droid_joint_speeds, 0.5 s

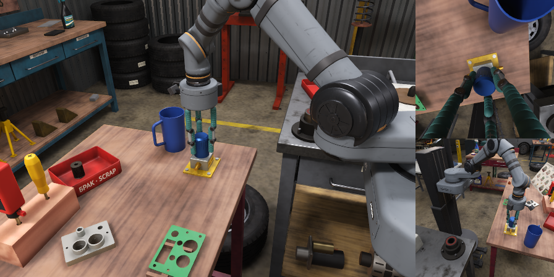R joints -13 44 46 92 -13 49 107, 566 -183 76, 0 0 -100, 47 -88 0, 44. Torso joints 828. Base. Camera 279 552 582, 29 -80 -52, -95 -32 -3

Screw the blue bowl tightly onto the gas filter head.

[-0.20, 0.25, 0.07, -0.15, -0.03, 0.10, 1.82, 0.71, 0.000, 0.000, 0.000, 0.000]
